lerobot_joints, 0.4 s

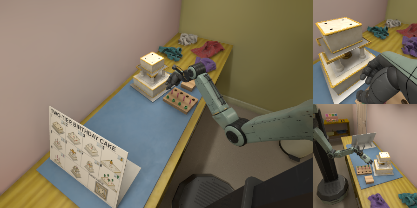R joints -59 19 97 1 -75 54, 371 585 136, -31 46 -83, 93 33 -16, 27, tips 20 33 149, 31 79 150, 8 79 150, -14 48 80. Torso joints 679. Base. Camera -300 294 790, 57 32 -75, 49 -87 -1
{"j1.pos": -59.3, "j2.pos": 18.9, "j3.pos": 97.0, "j4.pos": 1.1, "j5.pos": -75.3, "j6.pos": 53.5, "grip.pos": 24, "thumb_x.pos": 19.6, "thumb_y.pos": 32.8, "thumb_z.pos": 148.6, "index_x.pos": 30.5, "index_y.pos": 79.2, "index_z.pos": 149.8, "middle_x.pos": 8.1, "middle_y.pos": 79.0, "middle_z.pos": 149.9, "ring_x.pos": -13.8, "ring_y.pos": 48.4, "ring_z.pos": 79.8, "t1.pos": 679.4, "forward.pos": 0.0, "left.pos": 0.0, "turn_left.pos": 0.0}

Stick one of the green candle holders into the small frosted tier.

{"j1.pos": -62.1, "j2.pos": 19.1, "j3.pos": 94.4, "j4.pos": -3.2, "j5.pos": -73.8, "j6.pos": 28.4, "grip.pos": 24, "thumb_x.pos": 19.8, "thumb_y.pos": 32.6, "thumb_z.pos": 148.7, "index_x.pos": 30.5, "index_y.pos": 79.2, "index_z.pos": 149.8, "middle_x.pos": 8.1, "middle_y.pos": 78.7, "middle_z.pos": 149.9, "ring_x.pos": -13.8, "ring_y.pos": 48.5, "ring_z.pos": 79.9, "t1.pos": 679.4, "forward.pos": 0.0, "left.pos": 0.0, "turn_left.pos": 0.0}
